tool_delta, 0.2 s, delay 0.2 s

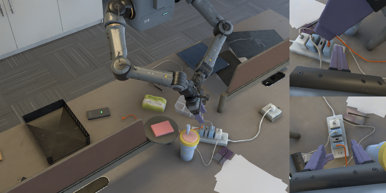R 324 1344 1209, 49 87 -12, -24 0 -97, 66. L 310 1407 1254, -1 57 -82, -100 7 6, 0. Base. Camera 1519, 1 71 71, 100 -1 0

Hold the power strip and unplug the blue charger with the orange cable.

R495499506 L493501505 B500500500
